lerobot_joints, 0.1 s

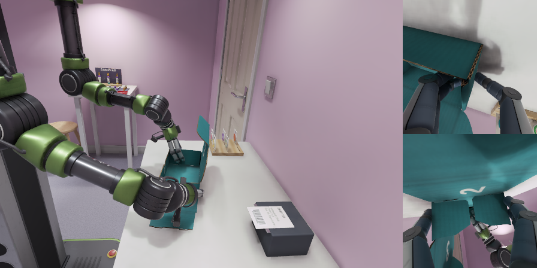R joints 13 -1 72 -111 55 -23, 475 -112 849, -4 84 -54, -100 1 8, 126, tips 0 -75 144, 12 68 147, -12 76 144. L joints -22 -7 94 -31 -74 -59, 484 99 851, 39 -30 -87, 14 95 -27, 14, tips 0 15 143, 12 -16 145, -12 -16 145. Torso joints 757. Base. Camera 455 -700 1304, 12 91 -39, 99 -10 7
{"right_j1.pos": 13.2, "right_j2.pos": -1.0, "right_j3.pos": 71.9, "right_j4.pos": -111.1, "right_j5.pos": 54.8, "right_j6.pos": -23.2, "right_grip.pos": 100, "right_thumb_x.pos": 0.0, "right_thumb_y.pos": -74.7, "right_thumb_z.pos": 143.9, "right_index_x.pos": 11.5, "right_index_y.pos": 68.4, "right_index_z.pos": 147.2, "right_middle_x.pos": -11.5, "right_middle_y.pos": 76.2, "right_middle_z.pos": 144.0, "left_j1.pos": -21.7, "left_j2.pos": -7.2, "left_j3.pos": 93.8, "left_j4.pos": -31.1, "left_j5.pos": -74.2, "left_j6.pos": -59.3, "left_grip.pos": 11, "left_thumb_x.pos": 0.0, "left_thumb_y.pos": 15.5, "left_thumb_z.pos": 143.0, "left_index_x.pos": 11.5, "left_index_y.pos": -16.0, "left_index_z.pos": 144.5, "left_middle_x.pos": -11.5, "left_middle_y.pos": -15.8, "left_middle_z.pos": 144.5, "t1.pos": 756.7, "forward.pos": 0.0, "left.pos": 0.0, "turn_left.pos": 0.0}

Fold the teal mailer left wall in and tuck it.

{"right_j1.pos": 13.2, "right_j2.pos": -0.9, "right_j3.pos": 71.9, "right_j4.pos": -111.3, "right_j5.pos": 54.8, "right_j6.pos": -23.0, "right_grip.pos": 92, "right_thumb_x.pos": 0.0, "right_thumb_y.pos": -69.6, "right_thumb_z.pos": 146.0, "right_index_x.pos": 11.5, "right_index_y.pos": 69.3, "right_index_z.pos": 147.0, "right_middle_x.pos": -11.5, "right_middle_y.pos": 66.2, "right_middle_z.pos": 148.0, "left_j1.pos": -21.8, "left_j2.pos": -6.9, "left_j3.pos": 92.6, "left_j4.pos": -31.0, "left_j5.pos": -73.8, "left_j6.pos": -59.0, "left_grip.pos": 0, "left_thumb_x.pos": 0.0, "left_thumb_y.pos": 6.6, "left_thumb_z.pos": 140.1, "left_index_x.pos": 11.5, "left_index_y.pos": -7.2, "left_index_z.pos": 141.5, "left_middle_x.pos": -11.5, "left_middle_y.pos": -6.9, "left_middle_z.pos": 141.5, "t1.pos": 756.3, "forward.pos": -0.1, "left.pos": 0.0, "turn_left.pos": 0.0}
